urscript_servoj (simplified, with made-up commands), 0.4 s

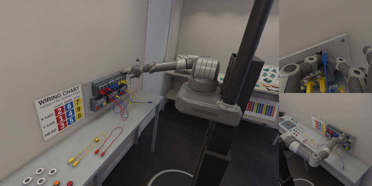R joints 93 94 77 109 22 -27 13, 720 -326 1129, 94 -8 -33, -21 -90 -37, 10, tips 0 -19 176, 30 97 175, 0 14 178, -30 97 175. Torso joints 950. Base. Camera 68 831 1523, 36 -84 -41, -91 -42 6
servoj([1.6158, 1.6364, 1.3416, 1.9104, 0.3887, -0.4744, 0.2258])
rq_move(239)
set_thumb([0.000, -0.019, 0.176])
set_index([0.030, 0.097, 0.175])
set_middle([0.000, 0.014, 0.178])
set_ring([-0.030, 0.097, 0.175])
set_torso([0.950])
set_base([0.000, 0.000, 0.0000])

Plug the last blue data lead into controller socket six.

servoj([1.6645, 1.4998, 1.3290, 2.0673, 0.5184, -0.6284, 0.2912])
rq_move(255)
set_thumb([0.000, 0.012, 0.160])
set_middle([0.000, -0.031, 0.148])
set_base([0.000, 0.000, -0.0002])
